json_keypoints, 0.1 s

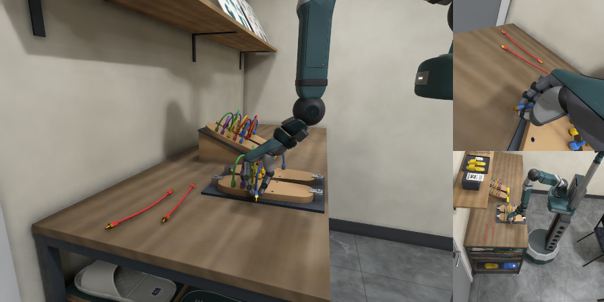R 469 222 42, -6 18 -98, 98 19 -2, 3, tips 16 38 124, 24 56 125, 7 54 125. Base. Camera 219 822 307, 48 -84 -25, -87 -50 1
{"arm": {"points": [475.8, 200.5, 159.7, 457.9, 220.2, 42.2, 480.0, 224.5, 41.7], "thumb": [15.8, 37.5, 123.9], "index": [24.3, 55.8, 125.1], "middle": [6.6, 54.4, 125.3]}, "base": [0.0, 0.0, 0.000]}

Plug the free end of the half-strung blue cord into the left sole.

{"arm": {"points": [471.8, 203.2, 170.7, 462.0, 214.8, 51.3, 481.1, 220.6, 52.0], "thumb": [16.7, 50.3, 119.1], "index": [22.2, 47.9, 123.2], "middle": [5.6, 47.4, 122.3]}, "base": [-0.1, 0.0, 0.000]}
